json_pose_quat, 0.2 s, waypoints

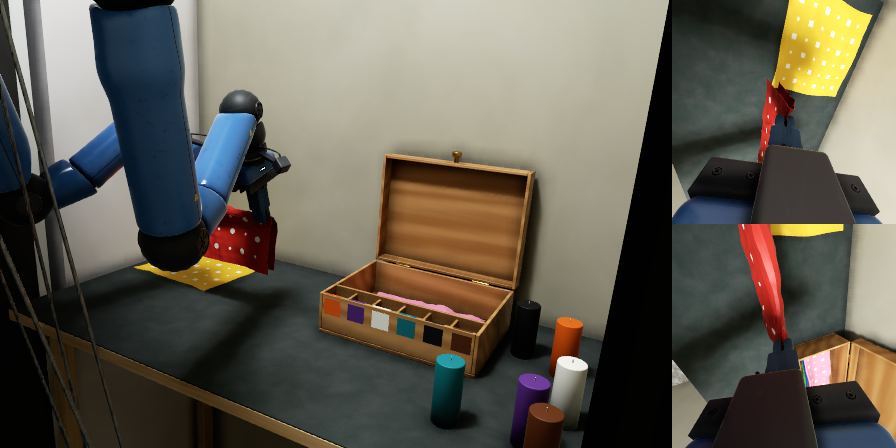R 479 -105 223, 29 0 -96, 96 1 29, 2. L 478 89 223, 28 0 -96, 96 0 28, 2. Base. Camera -421 -793 527, 84 48 -27, 50 -86 4
{"right": {"position": [0.479, -0.105, 0.223], "rotation": [0.102, 0.697, 0.702, 0.103], "gripper": 0.002}, "left": {"position": [0.478, 0.089, 0.223], "rotation": [0.101, 0.700, 0.700, 0.101], "gripper": 0.002}, "base": [0.000, 0.000, 0.000]}

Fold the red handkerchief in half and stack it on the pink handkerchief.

{"right": {"position": [0.495, -0.137, 0.224], "rotation": [0.105, 0.697, 0.701, 0.104], "gripper": 0.000}, "left": {"position": [0.495, 0.057, 0.224], "rotation": [0.107, 0.699, 0.699, 0.108], "gripper": 0.000}}
